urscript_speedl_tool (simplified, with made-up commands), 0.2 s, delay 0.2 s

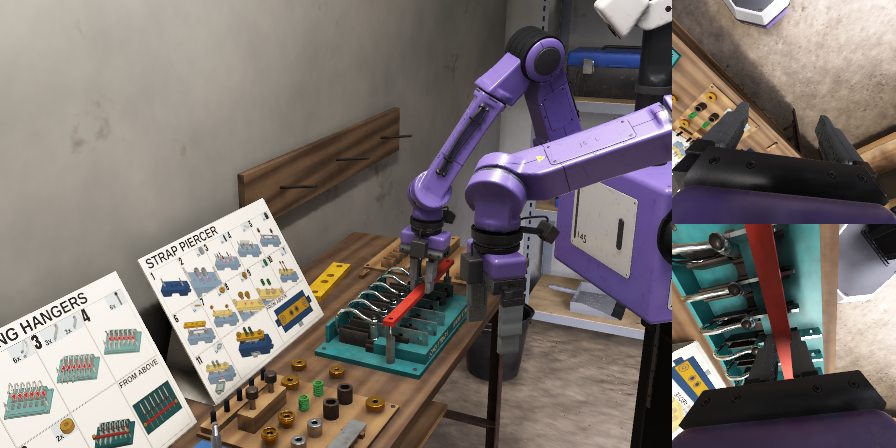R 173 654 1512, -5 100 3, 89 5 -45, 22. L 214 498 994, 0 100 0, 24 0 -97, 94. Base. Camera 759, -1 32 95, 100 2 0

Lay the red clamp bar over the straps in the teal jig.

right: speedl(in_tool([-0.001, 0.001, 0.026, 0.00, 0.00, 0.00]), a=5)
right: rq_move(222)
left: speedl(in_tool([0.000, 0.000, 0.000, 0.00, 0.00, 0.00]), a=5)
left: rq_move(0)
set_base([0.000, 0.000, 0.00])
